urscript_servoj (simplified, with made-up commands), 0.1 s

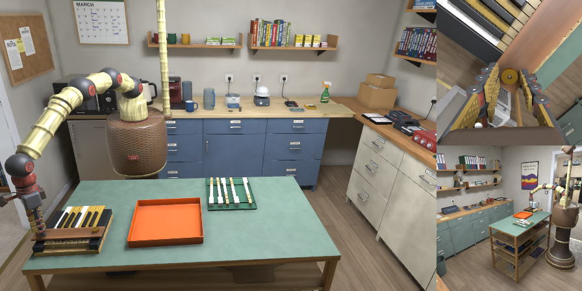R joints 17 65 14 40 0 60 -147, 810 -244 92, -1 0 -100, 77 64 0, 32. Torso joints 399. Base. Camera 1715 334 853, -90 10 -42, 10 100 2
servoj([0.3048, 1.1418, 0.2467, 0.6980, 0.0018, 1.0551, -2.5646])
rq_move(192)
set_torso([0.399])
set_base([0.000, 0.000, 0.0000])

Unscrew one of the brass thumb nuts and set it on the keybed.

servoj([0.3055, 1.1427, 0.2441, 0.6982, 0.0068, 1.0569, -2.0180])
set_base([0.000, 0.000, 0.0003])
